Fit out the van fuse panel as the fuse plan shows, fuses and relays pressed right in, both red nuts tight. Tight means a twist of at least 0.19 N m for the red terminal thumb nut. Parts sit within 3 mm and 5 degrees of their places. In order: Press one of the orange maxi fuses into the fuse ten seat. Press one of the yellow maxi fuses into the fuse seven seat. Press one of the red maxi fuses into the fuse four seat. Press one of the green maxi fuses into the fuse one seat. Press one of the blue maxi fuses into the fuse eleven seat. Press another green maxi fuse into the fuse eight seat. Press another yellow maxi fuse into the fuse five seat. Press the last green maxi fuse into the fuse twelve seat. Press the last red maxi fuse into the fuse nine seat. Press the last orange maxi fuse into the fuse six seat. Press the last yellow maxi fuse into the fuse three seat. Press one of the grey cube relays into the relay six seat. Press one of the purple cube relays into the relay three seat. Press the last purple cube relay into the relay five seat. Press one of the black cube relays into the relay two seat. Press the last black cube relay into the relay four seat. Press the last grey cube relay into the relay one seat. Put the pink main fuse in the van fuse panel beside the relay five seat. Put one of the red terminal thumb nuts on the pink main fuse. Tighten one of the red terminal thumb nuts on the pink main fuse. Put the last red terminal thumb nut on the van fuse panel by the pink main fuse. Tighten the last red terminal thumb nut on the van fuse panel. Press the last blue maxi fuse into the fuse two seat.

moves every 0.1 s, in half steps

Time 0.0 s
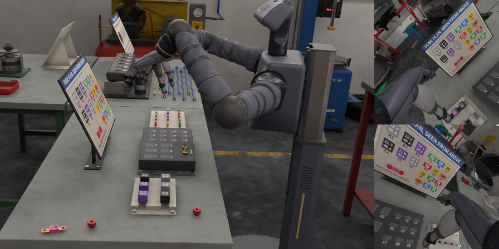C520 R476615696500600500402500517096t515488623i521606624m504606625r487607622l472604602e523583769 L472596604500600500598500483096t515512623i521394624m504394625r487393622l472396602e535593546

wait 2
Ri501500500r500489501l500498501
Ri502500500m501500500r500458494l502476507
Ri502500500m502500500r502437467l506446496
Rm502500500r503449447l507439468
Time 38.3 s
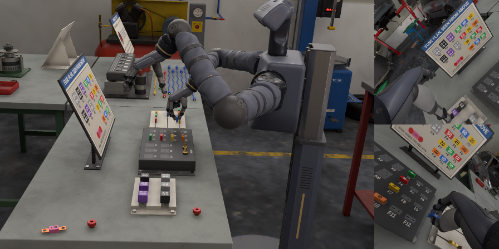C520 R497657713499600500400499495005t515537624i524556625m506557625r491540559l479540553e539607792 L472595604500600500598500483096t515512623i521394624m504394625r487393622l472396602e535593546

R530500404
R526502419r500501499l500501498
R522506435
R514508458
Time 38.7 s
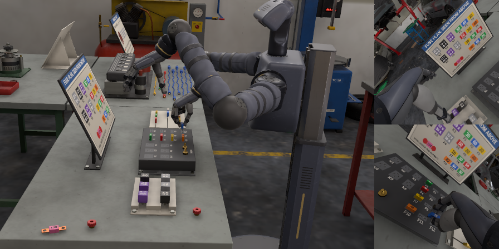C520 R503657692500600500400500495005t515537624i524556625m506557625r490542557l478542551e525609775 L472596604500600500598500483096t515512623i521394624m504394625r487393622l472396602e535593546

R508510477r500501499
R503512492
R502510498
hold
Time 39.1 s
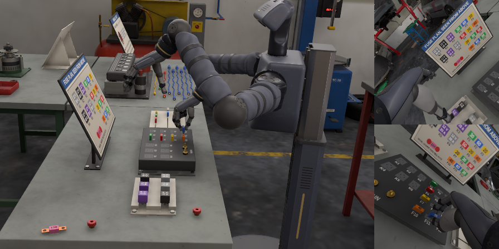C520 R504660689500600500400500495005t515537624i524556625m506557625r490542556l478542551e523611772 L472596604500600500598500483096t515512623i521394624m504394625r487393622l472396602e535593546

hold
hold
R498506502500510504500
R498512502499516506500
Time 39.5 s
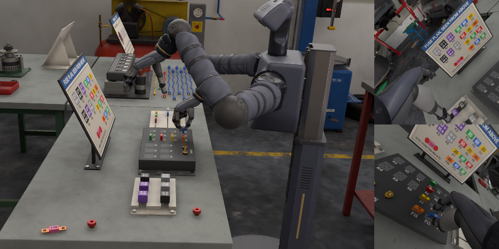C520 R504661690498600500400498500005t515537624i524556625m506557625r490542556l478542551e523611771 L472595604500600500598500483096t515512623i521394624m504394625r487393622l472396602e535593546

R500516500498512504500
R500516500500504502500
hold
hold
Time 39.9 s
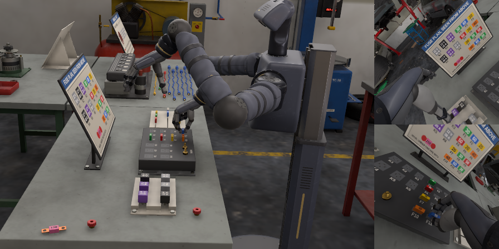C520 R504663689497600500400497503005t515537624i524555625m506557625r490542556l478542551e523613770 L472595604500600500598500483096t515512623i521394624m504394625r487393622l472396602e535593546

hold
R500512500t502514495i498492497m500494497
R500520500t503523491i497488495m500490495r500500501l500499501
R500522502t504529486i496485493m499487493
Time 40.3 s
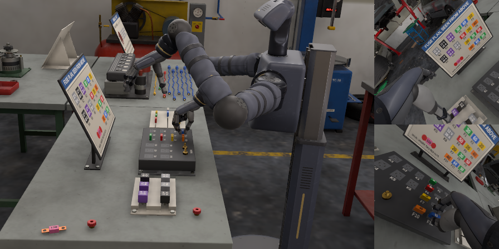C520 R504664689496600499400496503003t515537624i524555625m507556624r490542556l478541551e523614770 L472595604500600500598500483096t515512623i521394624m504394625r487393622l472396602e535593546

R502524502r500501500
R500526502l500501500
R500524502
R500520502
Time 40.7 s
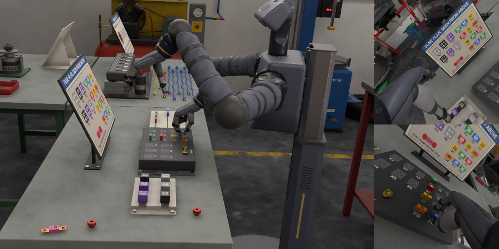C520 R504665689496600499400496503003t514538623i522555625m505556624r490543556l478542551e523615770 L473595604500600500598500483096t515512623i521394624m504394625r487393622l472396602e535593546

hold
hold
R500508502t504521492i499489496m500490496
R500496502t501507498i500496499m500497499
R500496502t500499500i500501500m500501500
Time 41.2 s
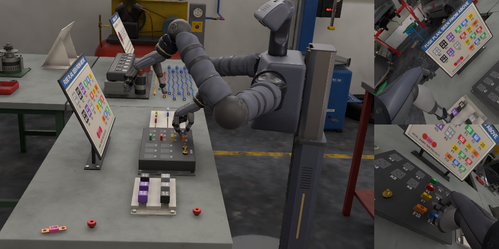C520 R504665689497600500400497503004t514537624i523556625m505557625r490543556l478542551e523614770 L472596604500600500598500483096t515512623i521394624m504394625r487393622l472396602e535594546

R500494502t500498500i499502500m500502500
R500482504t500498499i499503499m500503499
R495468511t500497500i499504500m500504500
R482466536t500494500i501507500m500506500r500498503l501498503
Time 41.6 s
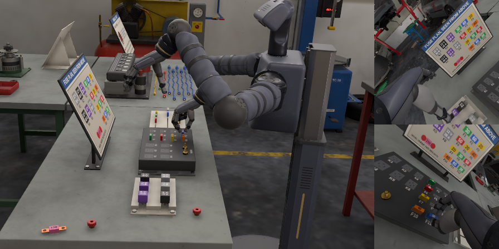C520 R504662690497600500400497503009t514535623i522558625m505559624r490543556l478542551e523612771 L472595604500600500598500483096t515512623i521394624m504394625r487393622l472396602e535593546

R468470564t501495501m500504501r500499503l500499503
R460482584t501496501i502504500m501503501r500498506l500499504
R457492593500498500500r500499503
R455500595500496498500l501498504
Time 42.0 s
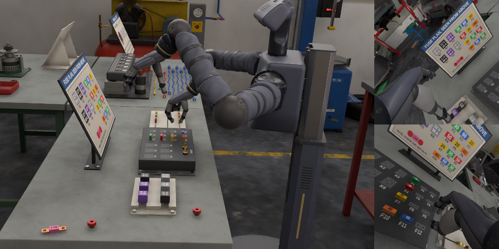C520 R495657707497600500400497502021t514528624i523565625m506565625r490541562l478541555e535607787 L472595604500600500598500483096t515512623i521394624m504394625r487393622l472396602e535593546

R453500595500496498500r500500502
R453500595500496498500l501499503
R455500595500496500500r500500502
R455500595500496500500r500500502
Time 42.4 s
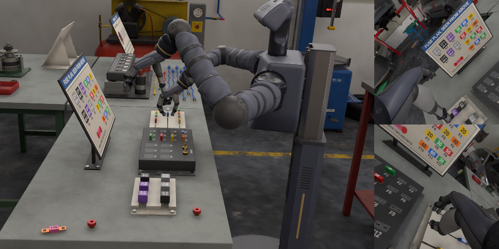C520 R486657728499600500400499499022t515528624i524565625m506565625r490541564l479539559e550604800 L472595604500600500598500483096t515512623i521394624m504394625r487393622l472396602e535593546

R455500593500496498500
R453500593500496498500r500500502
R455500591502496500500
R462502580
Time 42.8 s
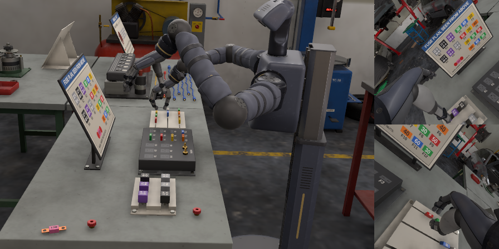C520 R476657748500600500400500496022t515528624i524565625m506565625r490541566l479539559e560603805 L472596604500600500598500483096t515512623i521394624m504394625r487393622l472396602e535593546

R470506563500498500500
R480510542
R488514523
R495514509
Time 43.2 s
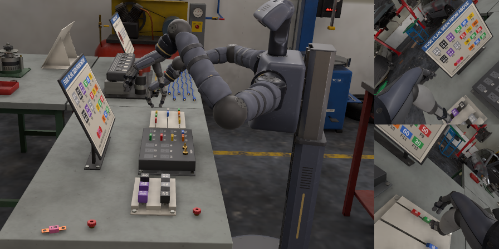C520 R471659758500600500400500495022t515528624i524565625m506565625r490541566l479539559e562604806 L472595604500600500598500483096t515512623i521394624m504394625r487393622l472396602e535593546

R500510502
R502506500
R500502500
hold
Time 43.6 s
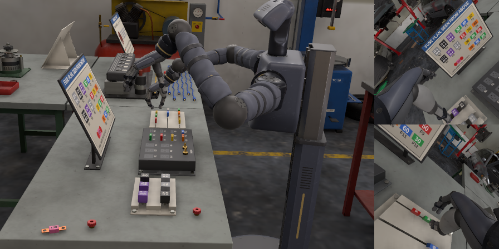C520 R471661759500600500400500495022t515528624i524565625m506565625r490541566l479539559e562604806 L472595604500600500598500483096t515512623i521394624m504394625r487393622l472396602e535593546

hold
R502510500
R504524500
R504540502
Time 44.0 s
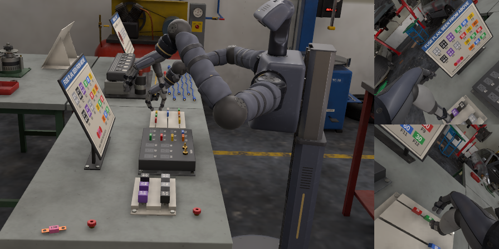C520 R472664759500600500400500495022t515528624i524565625m506565625r490541566l479539559e562605806 L472595604500600500598500483096t515512623i521394624m504394625r487393622l472396602e535593546

R502546502t500504500i500497500m500497500
R502538500t501504499i500499500m500498499
R502524500t500503500i500498500m500497500
R500512500t500504500i500496500m500495500
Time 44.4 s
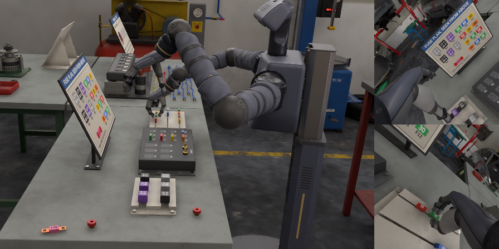C520 R472671759500600500400500495016t515532624i524563625m506563625r490541566l479539559e562608805 L472596604500600500598500483096t515512623i521394624m504394625r487393622l472396602e535593546

hold
R500502500t500504500i500496500m500495500
Rt500504500i500496500m500495500
Rt500504500i500496500m500495500
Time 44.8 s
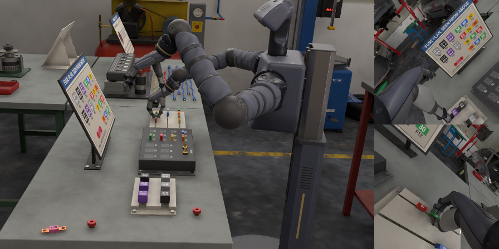C520 R472672759500600500400500495007t515535624i524558625m506557625r490541566l479539559e562608805 L472596604500600500598500483096t515512623i521394624m504394625r487393622l472396602e535593546

R500496500t500499500i500495500m500500499
R500482500t500504498i500499499m500498498
R502464496t501510497i499498499m499496498r500500498l500500498
R508442479t502514495i499498498m499495498r500500497e496474500
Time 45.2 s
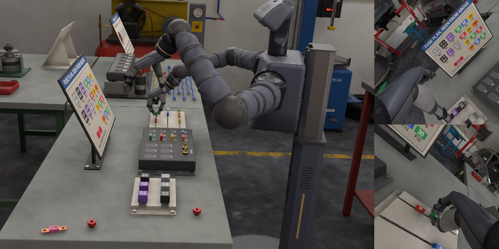C520 R472667758500600500400500495005t515536624i524557625m506556625r490541565l479539558e562607806 L472596604500600500598500483096t515512623i521394624m504394625r487393622l472396602e535593546

R514430458t501512496i499496498l501500497
R523446429i499495498m500494498r500500497
R529474407t501510497i499494498r500500497l501501498
R532492396m500494497l500500498
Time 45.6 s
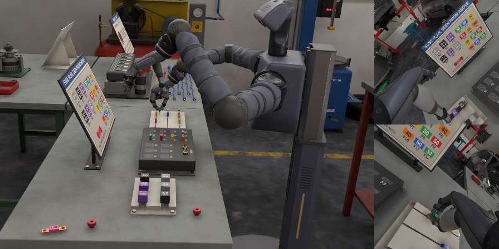C520 R477657742500600500400500495005t515537624i524557625m506556626r490541561l479540555e557603804 L472595604500600500598500483096t515512623i521394624m504394625r487393622l472396602e535594547

R533498394r500500497l500500498
R533500394
R534500396r499500497l500501498
R534500396
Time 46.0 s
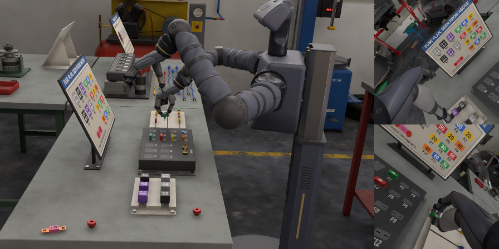C520 R483657721500600500400500495005t515537624i524557625m506556625r490541559l479540553e544605796 L472595604500600500598500483096t515512623i521394624m504394625r487393622l472396602e535594547

R533500394
R532500398r500501498l500501498e430502429
R530500404e436502426
R526502419e447502429
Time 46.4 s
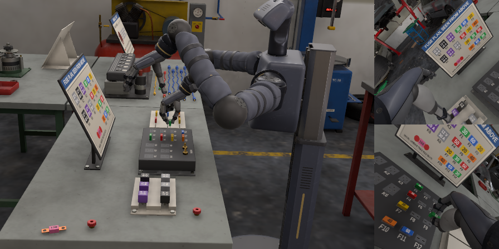C520 R491657697500600500400500495005t515537624i524557625m506556625r490541556l478541551e529606781 L472596604500600500598500483096t515512623i521394624m504394625r487393622l472396602e535593546

R522506435r500502499l500501500e460506440
R514508458e476506458
R508510477e487508475
R503512492e497512492
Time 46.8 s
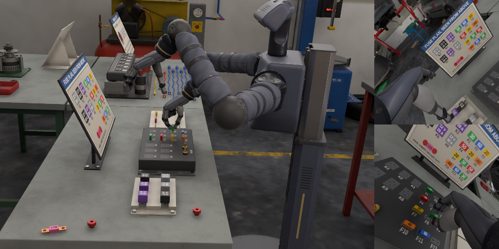C520 R493659689500600500400500495005t515537624i524557625m506556625r490543556l478542551e523607771 L472596604500600500598500483096t515512623i521394624m504394625r487393622l472396602e535594547

R502510500e502510498
Re502504500
R500502500
hold
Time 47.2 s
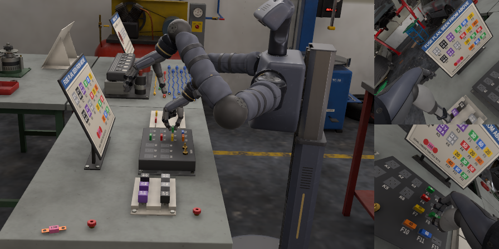C520 R493660689500600500400500495005t515537624i524557625m506556625r490543556l478542551e523609771 L472596604500600500598500483096t515512623i521394624m504394625r487393622l472396602e535593546

hold
R500504500500494502500
R500510500500490504500
R500514500500492504500
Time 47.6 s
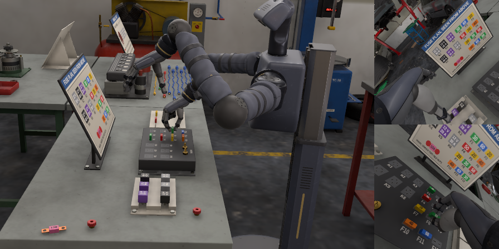C520 R493661689498600500400499490005t515537624i524557625m506556625r490543556l478542551e524609772 L472596604500600500598500483096t515512623i521394624m504394625r487393622l472396602e535593546

R500514500
R500510500
hold
hold
hold
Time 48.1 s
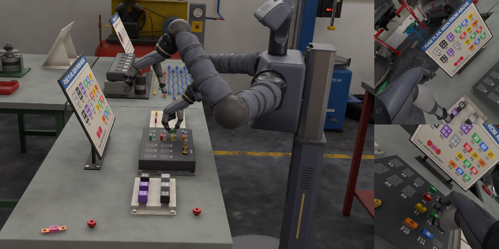C520 R493663689498600500401498490004t515537624i524557625m506556625r490543556l478542551e524610772 L472595604500600500598500483096t515512623i521394624m504394625r487393622l472396602e535593546

R500510500t501518493i498492497m499491496r500500501
R500518500t503528488i497487495m499487494
R500524502t503529486i497486494m499486493
R500524502t503528487r500500499
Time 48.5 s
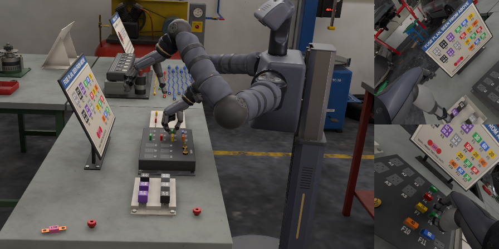C520 R493664688497600500401497490003t515538624i522557625m507555625r490543557l478542551e524611772 L472595604500600500598500483096t515512623i521394624m504394625r487393622l472396602e535593546

R500526502
R500526502
Rt504529486
hold
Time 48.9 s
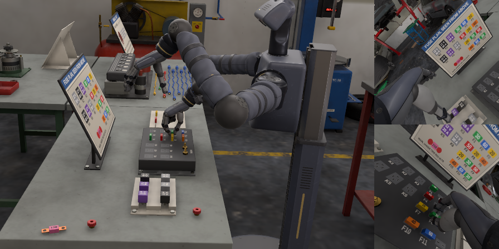C520 R493665689497600500401497490003t515538623i522556624m507555624r490543556l478542551e524612772 L473595604500600500598500483096t515512623i521394624m504394625r487393622l472396602e535593546

hold
R500508500t502515495i500493498m499493497
R500496500t500500501i500500501m500499500
R500494500t500499500i500501500m500501500
R500494500t500498499i499503499m500503499
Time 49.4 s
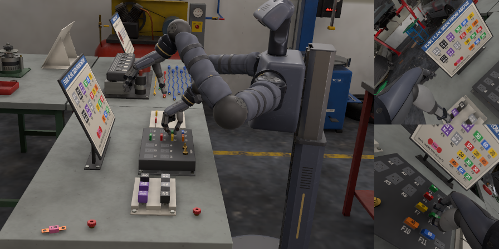C520 R493665689498600500401498490006t515535625i523557625m507556625r490543556l478542551e524611772 L472596604500600500598500483096t515512623i521394624m504394625r487393622l472396602e535593546

R502480504t500498499i499504499m500504499
R502466516t500494500i500507500m500507500r500499502l500499501
R505466548i501506501m500506501r500497503l501498505
R506472582i501503501m500505501r500498506l500499503
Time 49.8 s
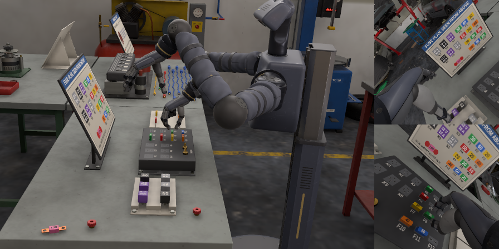C520 R493659693498600500401498490018t515531624i522564625m507563625r490541558l478541553e526608777 L472596604500600500598500483096t515512623i521394624m504394625r487393622l472396602e535593546

R511484605500502498500t500498500i501501500r500499504l501499505
R512494613500504498500i501500500l501499504
R512500613500504498500r500500502
R511500611r500500502l500499502
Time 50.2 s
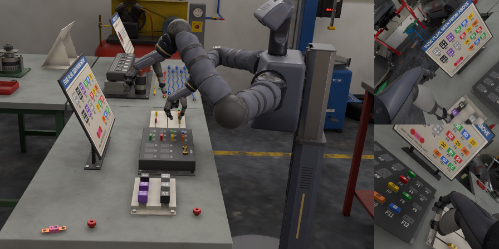C520 R495657714499600500400499492021t515529624i523565625m507565625r490540562l479539558e545605797 L472595604500600500598500483096t515512623i521394624m504394625r487393622l472396602e535593546

R511500611500504498500r500500502
R511502609r500500502l500500501
R510504597r500500502
R506506582500502498500r500500502
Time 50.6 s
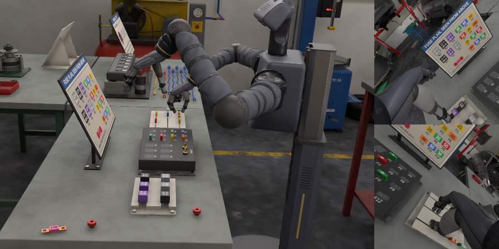C520 R499657740500600500400500494021t515529624i524565625m507565625r490540565l478539559e569603809 L472595604500600500598500483096t515512623i521394624m504394625r487393622l472396602e535593546

R504510556
R503514530
R501514512
R500510504
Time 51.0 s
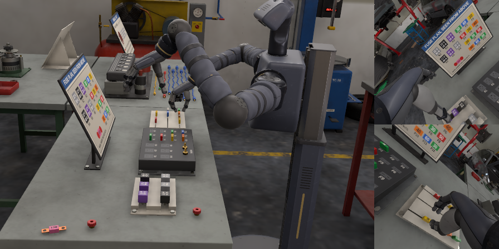C520 R499660748500600500400500494021t515529624i524565625m507565625r490540566l479539559e577603811 L472596604500600500598500483096t515512623i521394624m504394625r487393622l472396602e535593546

R500506500
hold
hold
hold
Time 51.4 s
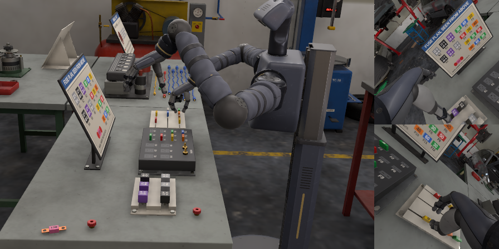C520 R499661748500600500400500494021t515529624i524565625m507565625r490540566l479539559e577603811 L472595604500600500598500483096t515512623i521394624m504394625r487393622l472396602e535593546

R502512500
R502526500
R502538500500502500500
R502546500t500503500i500497500m500496500
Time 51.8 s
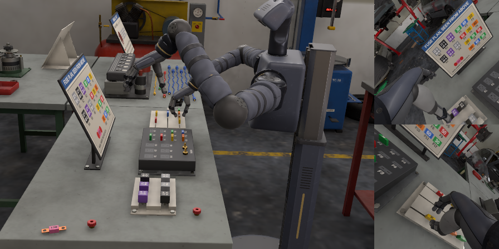C520 R500667748501600500400501495021t515529624i524565625m507565625r490540566l479539559e577605810 L472595604500600500598500483096t515512623i521394624m504394625r487393622l472396602e535593546

R502538500t501503500i500499500m499498500
R502524500t500502500i500498500m500497500
R500512500t500503500i500495500m500495500
R500506500t500503500
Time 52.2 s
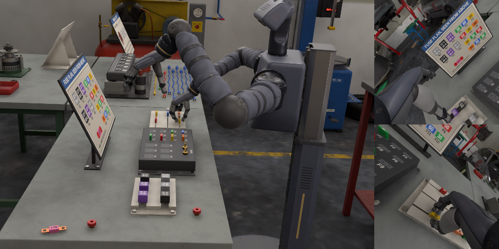C520 R500672748500600500400500495015t515532624i524562625m507561625r490540566l479539559e576607810 L472595604500600500598500483096t515512623i521394624m504394625r487393622l472396602e535593546

R500502500t500503500i500495500m500495500
Rt500503500i500495500m500495500
Rt500503500i500495500m500495500
R500496500t500499500i500495500m500499500
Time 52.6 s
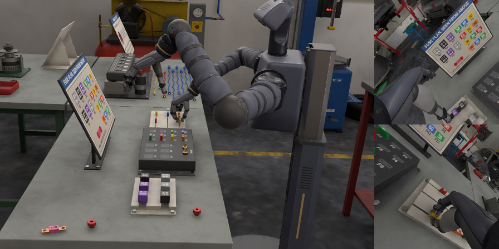C520 R500672748500600500400500495007t515534624i524556626m507556626r490540566l479539559e576607810 L472596604500600500598500483096t515512623i521394624m504394625r487393622l472396602e535593546

R500482500t500503499i499499499m500498499
R500464496t501508498i499498499m499497498r500500498l500500499
R494440479t501513496i499497498m499495497r500500497l501500497e479478496
R487428455i499495498
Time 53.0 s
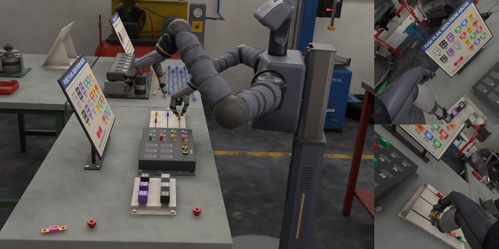C520 R499664746500600500400500495005t515535624i524556626m506555625r490540564l479539558e575604810 L472595604500600500598500483096t515512623i521394624m504394625r487393622l472396602e535593546

R480446426i499494498m500494498r500500497l501501497
R472474404r500500497l501500498
R469492395l500500498
R469498393m499494497r500500497l500500498
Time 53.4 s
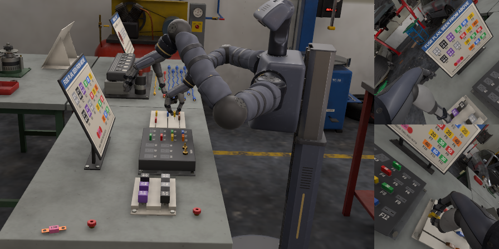C520 R493657725501600500400501495005t515536624i524556625m507555626r491540561l479539555e554604802 L472596604500600500598500483096t515512623i521394624m504394625r487393622l472396602e535593546

R471500390e392504423
R471500392r500501497l500501498e401500416
R471500396
R474500402
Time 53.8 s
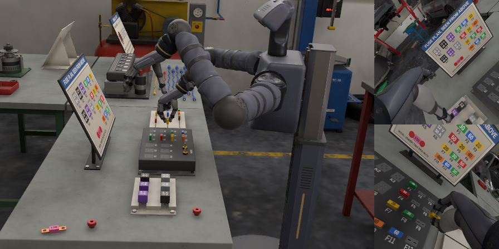C520 R486657702501600500400501495004t515536624i524556625m506555625r491541558l479540553e532605784 L472596604500600500598500483096t515512623i521394624m504394625r487393622l472396602e535594547

R477502416r499501499l500501498
R483504433
R490508457
R494510477r500501499
